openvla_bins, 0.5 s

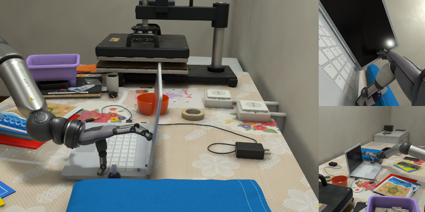R -70 117 757, 63 77 10, 77 -62 -12, 81, tips 8 -31 87, 18 110 90, 3 108 93, -10 111 88. Camera 430, 2 -94 -35

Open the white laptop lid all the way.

127 116 124 128 128 128 255 125 132 135 128 128 128 128 130 127 128 128 128
